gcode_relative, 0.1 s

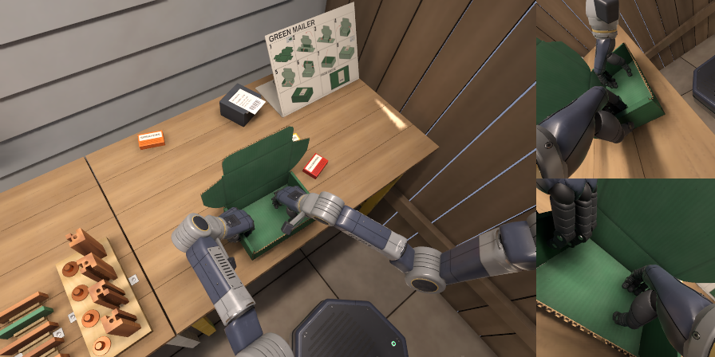R 547 -16 18, 0 0 -100, 100 -8 0, 49, tips 15 13 125, 21 77 125, 4 78 125, -13 78 121, -27 80 109. L 566 144 46, 0 -6 -100, 6 100 -6, 8, tips 16 -36 123, 20 -58 124, 4 -60 124, -12 -62 121, -27 -62 108. Base. Camera 330 335 896, 33 -39 -86, -67 -74 7

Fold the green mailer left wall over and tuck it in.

T1 G91 G1 X0.0 Y0.0 Z0.0 A0.0 B0.0 C0.0 S48.9
T1 M100 (thumb) 0.0 1.1 -0.1
T2 G91 G1 X0.7 Y-0.3 Z1.6 A-2.4 B0.2 C0.3 S0.3
